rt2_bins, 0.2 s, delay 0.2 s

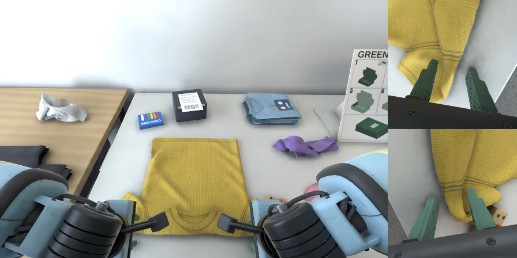R 370 -136 803, 36 1 -93, 93 1 36, 41. L 372 139 803, 37 0 -93, -93 0 -37, 40. Base. Head 0 43. Camera 213 0 1267, 73 0 -68, 0 -100 0

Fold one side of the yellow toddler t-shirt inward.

0 129 128 138 128 136 128 161 128 128 139 128 136 128 162 128 128 128 128 128
